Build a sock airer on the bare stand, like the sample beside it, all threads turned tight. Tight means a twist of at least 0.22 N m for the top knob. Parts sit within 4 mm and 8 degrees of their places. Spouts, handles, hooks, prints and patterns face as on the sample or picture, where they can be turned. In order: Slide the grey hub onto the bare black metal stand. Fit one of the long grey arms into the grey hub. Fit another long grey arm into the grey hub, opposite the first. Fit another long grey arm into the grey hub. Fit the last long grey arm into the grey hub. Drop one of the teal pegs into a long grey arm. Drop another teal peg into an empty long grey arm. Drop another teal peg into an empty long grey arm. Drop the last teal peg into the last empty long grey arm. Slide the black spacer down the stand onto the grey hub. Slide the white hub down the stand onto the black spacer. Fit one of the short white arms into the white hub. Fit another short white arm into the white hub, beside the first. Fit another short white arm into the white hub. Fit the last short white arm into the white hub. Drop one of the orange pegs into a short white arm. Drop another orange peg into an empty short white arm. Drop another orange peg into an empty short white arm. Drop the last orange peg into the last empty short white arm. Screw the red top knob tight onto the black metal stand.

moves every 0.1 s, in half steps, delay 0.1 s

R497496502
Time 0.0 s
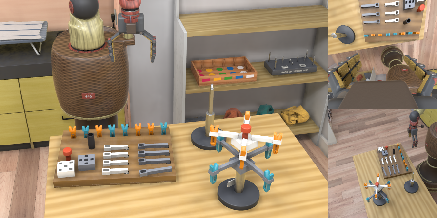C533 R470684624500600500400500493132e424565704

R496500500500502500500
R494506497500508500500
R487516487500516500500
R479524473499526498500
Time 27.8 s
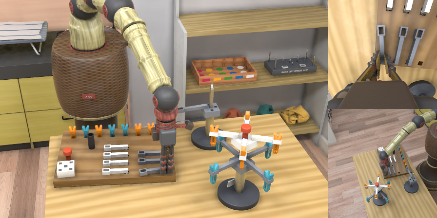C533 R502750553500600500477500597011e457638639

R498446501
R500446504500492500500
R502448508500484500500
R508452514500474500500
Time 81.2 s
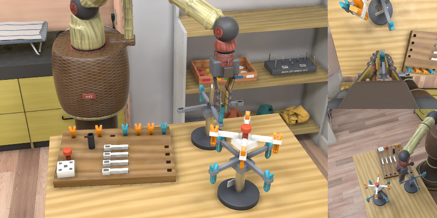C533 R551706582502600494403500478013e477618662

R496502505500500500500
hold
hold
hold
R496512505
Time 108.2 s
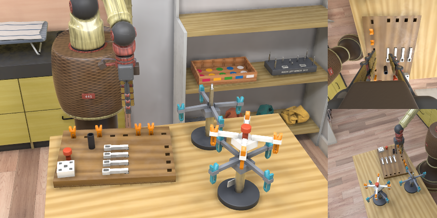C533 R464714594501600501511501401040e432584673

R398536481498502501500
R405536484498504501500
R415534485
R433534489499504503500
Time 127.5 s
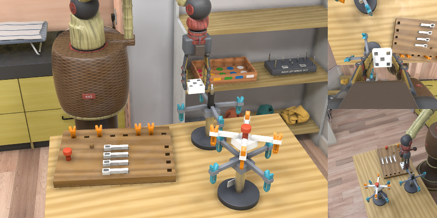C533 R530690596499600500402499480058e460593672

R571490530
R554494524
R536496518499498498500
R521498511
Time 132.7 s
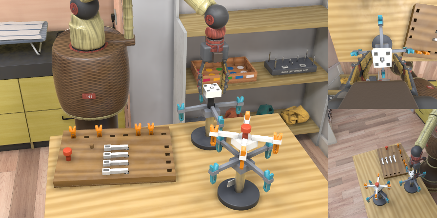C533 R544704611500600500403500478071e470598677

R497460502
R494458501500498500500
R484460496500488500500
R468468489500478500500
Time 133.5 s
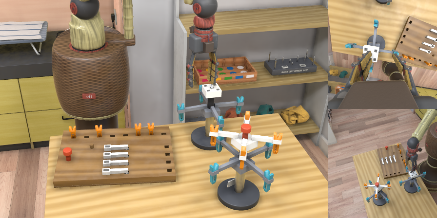C533 R531693605500600500411500454071e462591677

R403524462501462502500
R405534461498462501460
R406544463498462501460
R409546463498464501460
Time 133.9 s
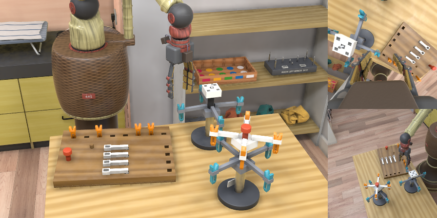C533 R511700596501600500428500431071e453589674

R410552465501464502500
R410556465498464501462
R412558466498466501500
R413558468498466501500
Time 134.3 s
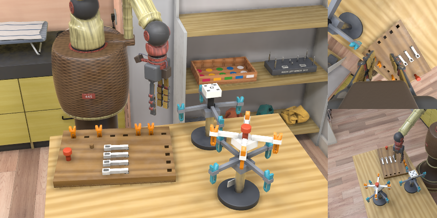C533 R492712587500600500449500414044e446591668

R412558466498464501500
R414560465498464501500
R421560468500464500500
R428562473500464500500
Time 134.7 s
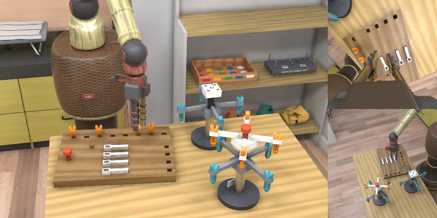C533 R474725579500600500474500404027e440596660

R441560479498462501500
R457556486498464501500
R474548492498470501500
R486542496498478501500
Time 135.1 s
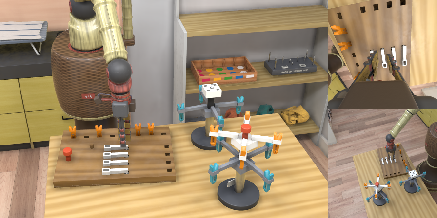C533 R463739574500600501500501400027e436604653

R493532500
R498522504
R498508504
hold
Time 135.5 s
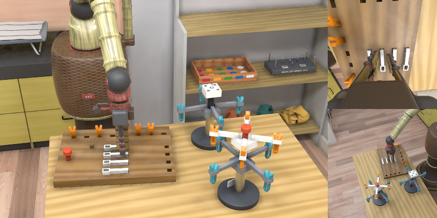C533 R462746574500600500507500400027e436608650

hold
R498496501
hold
hold
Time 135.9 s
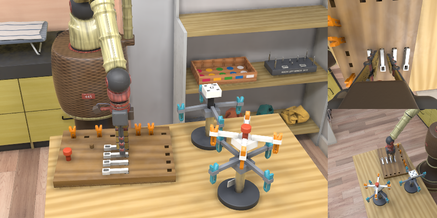C533 R462746574500600500507500400027e436608650

R499496503
R501496502
hold
hold
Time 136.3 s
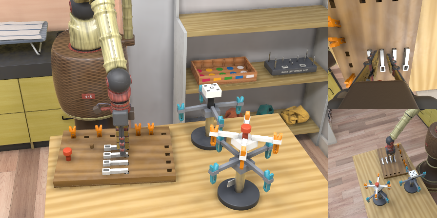C533 R463746573500600500507500400027e436608649

R497498502
hold
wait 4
R498508504500498500500
R497520506500498500479
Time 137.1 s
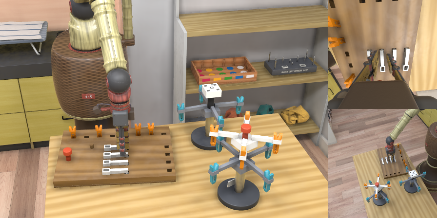C533 R463746573500600500507500400027e436609649

R497524506
R498518501
R498508501
hold
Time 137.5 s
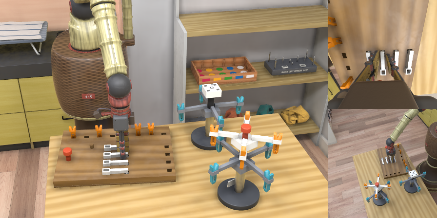C533 R462752574500600500508501400019e437611648

hold
hold
R498496501
hold
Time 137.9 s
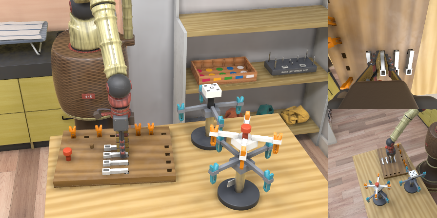C533 R462752574500600500508500400011e437612648

hold
R498484501
R498470501
R498452501
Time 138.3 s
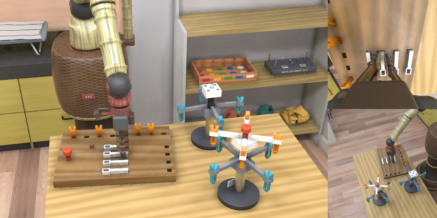C533 R462750574500600500508500400011e437611648

R498444504
R504434507500502500500
R516430511500506500500
R537428523500512500500
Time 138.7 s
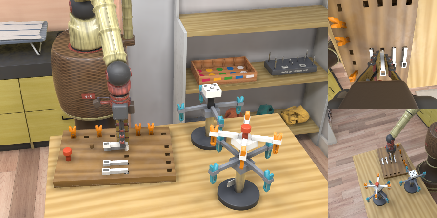C533 R463738574500600500507500400011e436605652

R554428533500516500500
R568428541500516500500
R573430545502516499500
R574432547502516499500
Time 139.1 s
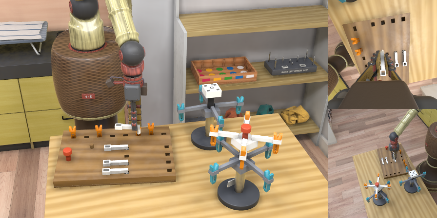C533 R476723582500600499495499400011e439596661

R575432544502516499500
R575434544502516499500
R576436546502516499500
R577436547502516499500
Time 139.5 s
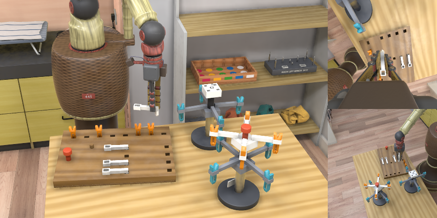C533 R492710592500600500483500401011e445589670

R579436546500516500500
R580440548499516498500
R581444550501516497500
R581450550502518499500
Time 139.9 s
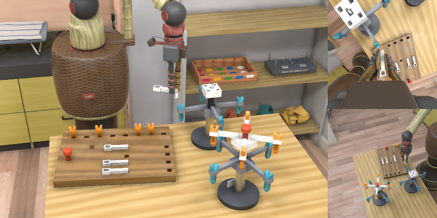C533 R510697602500600499471499404011e450585678

R582454549502518499500
R577468547502518499500
R567478542501518497500
R552490532499518498500
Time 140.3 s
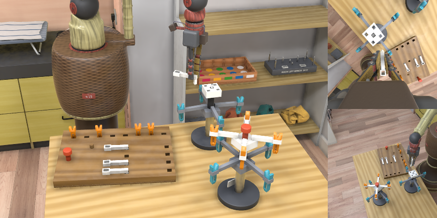C533 R527689612499600500459500409011e456585683

R535498524499518498500
R518508515502516499500
R508510509502510499500
R503510505
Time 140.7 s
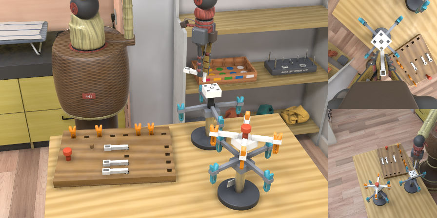C533 R534690616500600500448500415011e461586684

R499506503
hold
hold
hold
hold
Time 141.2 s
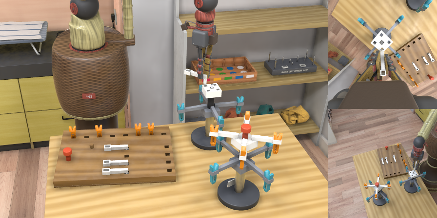C533 R535692617500600500447500415011e461587684

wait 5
R496496505
hold
hold
hold
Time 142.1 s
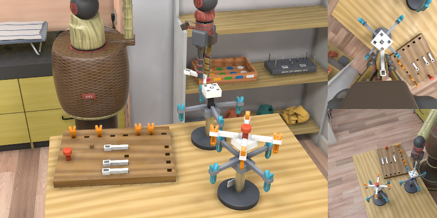C533 R535692617500600500447500415011e461587684

R500500500500502500500
R503502498
R504502500
R501500502
R498504504
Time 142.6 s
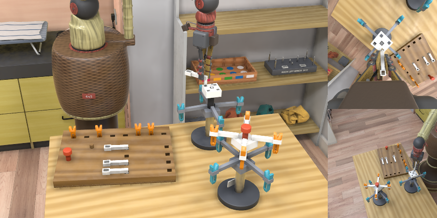C533 R536693616500600500446500416011e462588683

R497510502
R497518502
R497522502
R497520502
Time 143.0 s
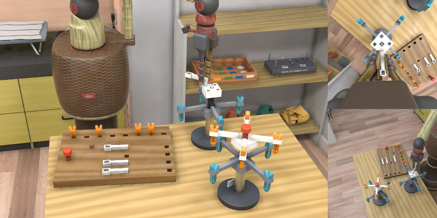C533 R536695616500600500446500416011e463589683

R497514502
R497506502
hold
R498498504
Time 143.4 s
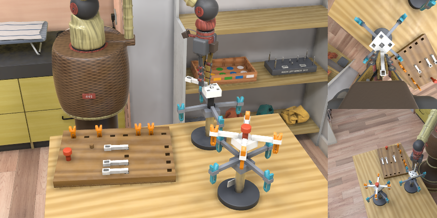C533 R536699616500600500446500416011e463590682

hold
R498498504500500500513
hold
hold
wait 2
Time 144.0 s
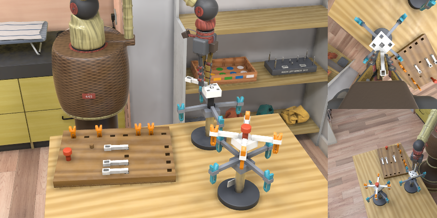C533 R536699616500600500446500416013e463590682

hold
hold
hold
R497484502
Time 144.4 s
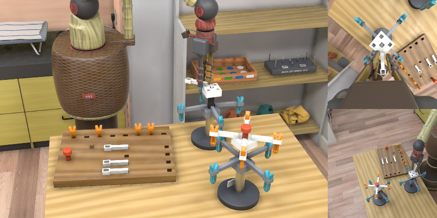C533 R536699616500600500446500416024e463590682

R497472502
R498462501
R494464501
R484472496500494500500
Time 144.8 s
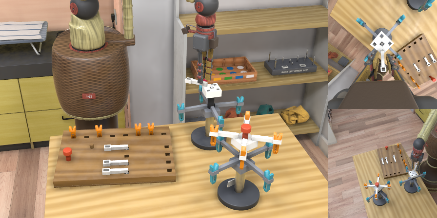C533 R536694616500600500446500416024e463588683

R468482489500488500500
R443496478500484500500
R420506471500482500500
R405520465500480500500
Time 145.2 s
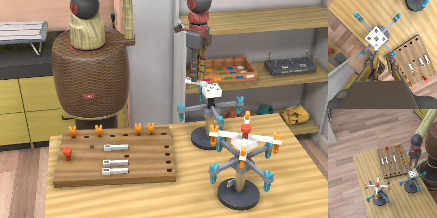C533 R527693612500600500455500411024e458586683

R401528466498480501500
R402540467498482501500
R407546464500482500503
R408552466501482502500
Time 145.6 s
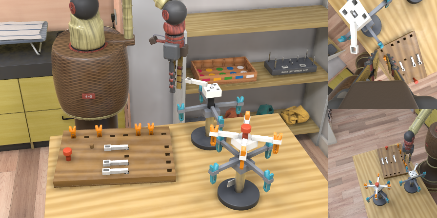C533 R507700604501600500468500405024e450584680

R410554465498484501500
R412556469498484501500
R410558470498482501500
R412560469498482501500
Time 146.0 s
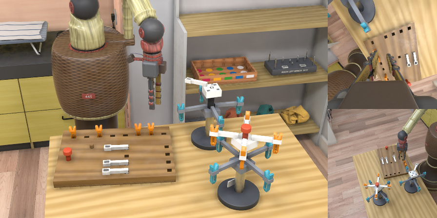C533 R488713596500600500480501402027e443587674

R414562469498484501500
R418564472498482501500
R425566475498482501500
R438564478498482501500
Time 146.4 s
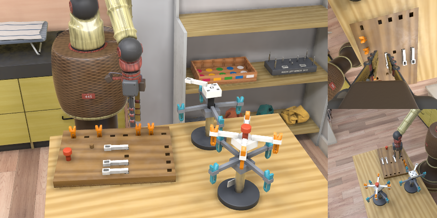C533 R470728589501600500494500400027e438592666

R454562485498482501500
R473554493498484501500
R485546497498488501500
R494534501
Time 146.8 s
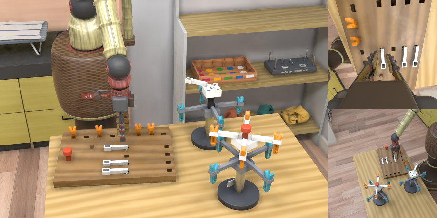C533 R462741585500600500506500400027e435599658

R497524502
R498510501
hold
hold
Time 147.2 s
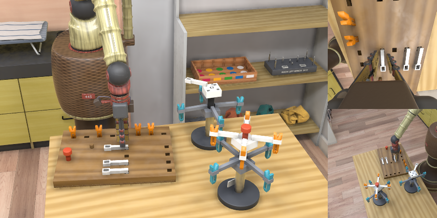C533 R461746585500600500507500400027e436603656

hold
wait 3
R499508503
R499520503500500500480
R499526503
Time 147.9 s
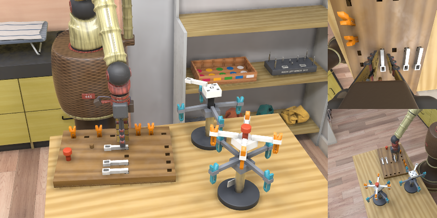C533 R461747585500600499507499400027e436603655

R498520501
R498510501
hold
hold
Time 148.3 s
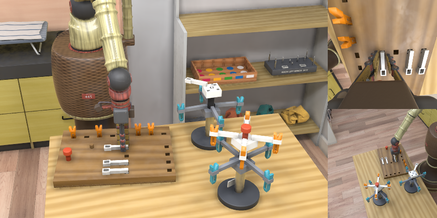C533 R462752585500600500507500400020e437606653

hold
hold
R498496504500498500495
hold
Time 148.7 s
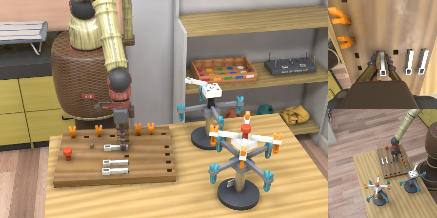C533 R462752585500600500507500400011e437606653

Re504504484
R498496501
hold
R498494501
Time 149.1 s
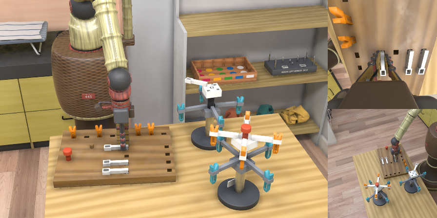C533 R462752585500600500508500400011e437606653

R498486501
R498472501
R498456504
R499444503
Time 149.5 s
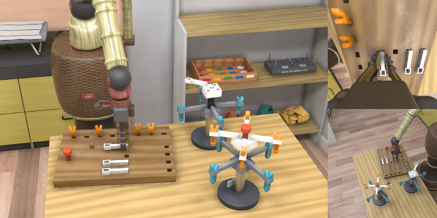C533 R462749585500600500508500400011e437604654

R504436502502496499500
R514430504502492499500
R534428510500484500500
R554424512500478500500
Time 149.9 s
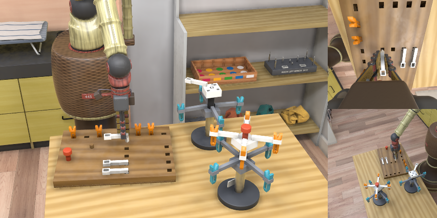C533 R463737586500600500511500401011e435597659

R569426515501476502500
R577430517500476500500
R580434518500476500500
R580432518502478499500
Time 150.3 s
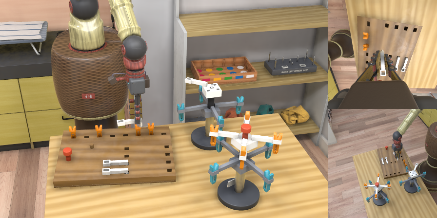C533 R477722589499600500528500404011e440591666

R582432517502478499500
R582434517501476497500
R582434517499476498500
R583436518500478500500
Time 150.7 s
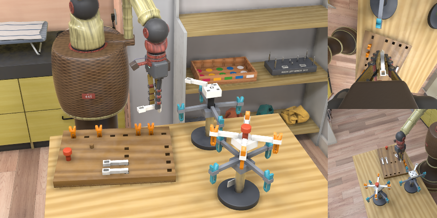C533 R495708592500600500544500410011e446588671

R586440519500476500500
R588444520502476499500
R588448520501474497500
R588456520501474497500
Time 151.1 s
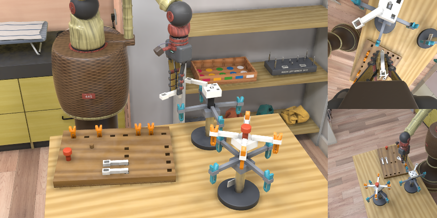C533 R514695596499600500559500420011e454588674

R580466518499474498500
R570478517500472500500
R553492515500472500500
R536502509499474498500
